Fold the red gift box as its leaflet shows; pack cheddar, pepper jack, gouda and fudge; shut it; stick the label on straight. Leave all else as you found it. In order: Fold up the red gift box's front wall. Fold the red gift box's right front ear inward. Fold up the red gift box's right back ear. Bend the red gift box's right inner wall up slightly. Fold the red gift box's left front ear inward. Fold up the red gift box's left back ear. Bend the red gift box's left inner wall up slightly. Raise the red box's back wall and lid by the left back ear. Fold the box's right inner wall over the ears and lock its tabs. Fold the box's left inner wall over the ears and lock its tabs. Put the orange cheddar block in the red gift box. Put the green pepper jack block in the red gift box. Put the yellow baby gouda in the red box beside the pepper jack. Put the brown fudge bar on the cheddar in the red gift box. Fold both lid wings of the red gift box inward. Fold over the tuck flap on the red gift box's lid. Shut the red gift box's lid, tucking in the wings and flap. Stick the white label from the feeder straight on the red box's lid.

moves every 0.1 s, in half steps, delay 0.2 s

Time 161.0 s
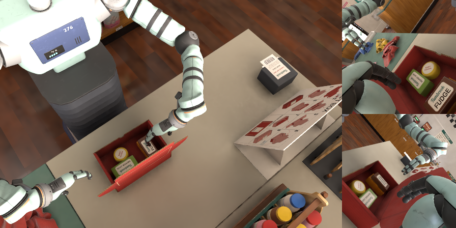C563 R435726302520597511575477563072t512497604i518582605m503582605e349709318 L498736346489599491590513542071t513503605i517419606m504419606e520709429

R549468481500468488500 L571436497488522512500
R549476489500472490500 L553448492490520510500
R549484499500478492500 L532466488491516508500e477464441
R545498512499488496500 L501488482494508503500e473490452
R541508523498496498500 L476506478498504500500
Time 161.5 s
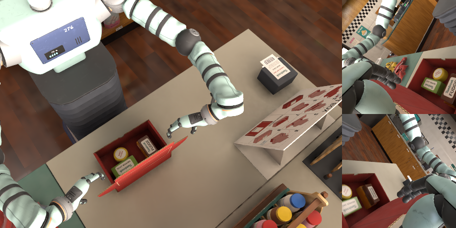C563 R449719297526595520550470581072t512497604i518582605m503582605e373699315 L516720344474595483594529520071t512503605i517419606m504419606e520695420

R529510523 L470510483
R517508517 L478506490
R508502509 L487502496
hold
hold
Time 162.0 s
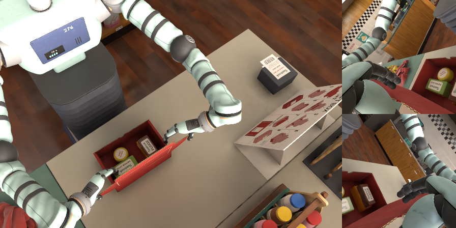C563 R458721301526594520547470583072t512497604i518582605m503582605e383699317 L512721339472594482594531516071t512503605i517419606m504419606e516696413

hold
hold
hold
R497496505 L497498505
hold
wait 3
